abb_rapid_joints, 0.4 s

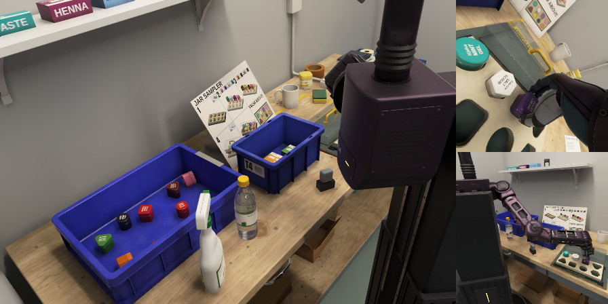R joints -49 22 91 58 71 -58 -64, -157 -632 65, -19 -7 -98, 69 -72 -8, 36, tips 13 14 104, 20 63 105, 4 63 105, -9 36 47, -18 35 42. Torso joints 866. Base. Camera 342 633 846, 3 -82 -57, -100 2 -9
MoveAbsJ [-48.8,22.0,91.5,58.0,71.4,-58.2,-64.3], vmax, fine, tool0;
g_MoveTo 36.1;
Set_thumb [13.0,14.2,104.3];
Set_index [20.2,63.1,105.0];
Set_middle [4.4,62.8,104.9];
Set_ring [-8.9,36.1,46.7];
Set_little [-18.4,35.3,42.5];
Set_torso [866.4];
Set_base [0.0,0.0,0.0];

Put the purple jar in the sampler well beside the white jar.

MoveAbsJ [-48.0,22.5,91.2,56.1,71.6,-57.3,-65.8], vmax, fine, tool0;
g_MoveTo 21.3;
Set_thumb [13.7,32.5,100.3];
Set_index [18.8,54.5,103.5];
Set_middle [4.9,54.1,102.8];
Set_ring [-9.1,36.3,46.4];
Set_little [-18.1,35.2,42.4];
Set_base [-0.1,0.1,0.0];
